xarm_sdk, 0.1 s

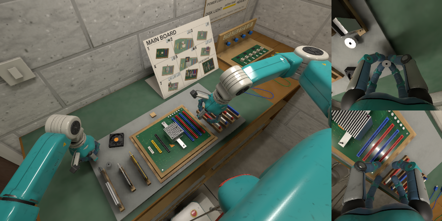R 394 -188 984, 26 9 -96, 1 -100 -9, 37, tips 0 -26 123, 24 0 122, 0 25 122, -25 0 122. L 543 255 906, 1 -1 -100, -28 96 -1, 13, tips 0 13 122, 13 0 122, 0 -14 122, -13 0 122. Base. Camera 158 162 1521, 51 -34 -79, -58 -81 -2
right.set_servo_cartesian([394.0, -188.0, 984.2, -174.6, -14.9, -0.9])
right.set_gripper_position(249)
right.move_thumb(0.0, -25.8, 122.6)
right.move_index(24.3, 0.0, 122.3)
right.move_middle(0.0, 24.5, 122.3)
right.move_ring(-24.7, 0.0, 122.1)
left.set_servo_cartesian([543.0, 254.9, 905.7, -179.4, 0.2, -163.6])
left.set_gripper_position(90)
left.move_thumb(0.0, 12.8, 122.4)
left.move_index(13.5, 0.0, 121.9)
left.move_middle(0.0, -14.0, 122.2)
left.move_ring(-13.4, 0.0, 121.9)
base.move(0.0, 0.0, 0.0)

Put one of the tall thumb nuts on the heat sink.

right.set_servo_cartesian([381.4, -235.7, 980.9, -173.6, -15.0, 0.4])
right.set_gripper_position(270)
right.move_thumb(0.0, -26.8, 123.6)
right.move_index(25.9, 0.0, 122.9)
right.move_middle(0.0, 26.1, 122.9)
right.move_ring(-27.3, 0.0, 122.7)
left.set_servo_cartesian([542.7, 254.0, 923.2, -179.4, 0.2, -163.6])
left.set_gripper_position(0)
left.move_thumb(0.0, 2.2, 117.0)
left.move_index(-1.1, 0.0, 113.8)
left.move_middle(0.0, 1.7, 114.0)
left.move_ring(1.2, 0.0, 113.8)
base.move(0.1, 0.0, 0.0)
